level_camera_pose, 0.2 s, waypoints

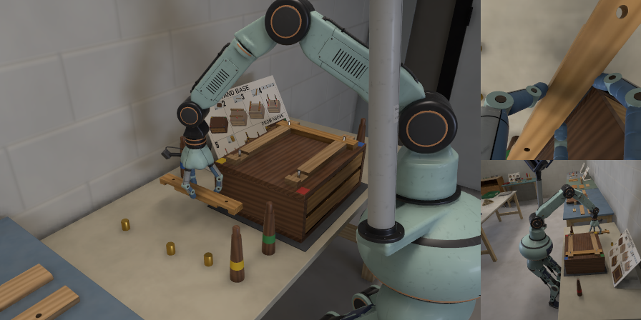R -130 650 1041, 0 100 1, 60 -1 80, 66, tips 0 -26 148, 43 24 147, -42 24 147. Base. Camera 752, -1 47 88, 100 1 0
R467662510500600501560499580066t500500500i500500500m500500500 B500500500

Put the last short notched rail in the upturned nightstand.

R468658510500600500560501580052t500524490i489481497m511480496
